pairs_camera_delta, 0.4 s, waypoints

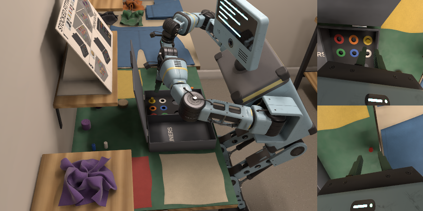R 16 -263 1840, -24 73 63, -10 -67 74, 45. L -8 -86 1629, -25 71 66, 7 -67 74, 22. Base. Camera 1126, 3 -74 -67

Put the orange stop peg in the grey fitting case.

R: position x=+0 y=+0 z=+0 | L: position x=+6 y=-1 z=+1 rotation rx=-0.1 ry=+1.8 rz=+1.5 grip=+20 | base forward=+0 left=+0 turn_left=+0.0
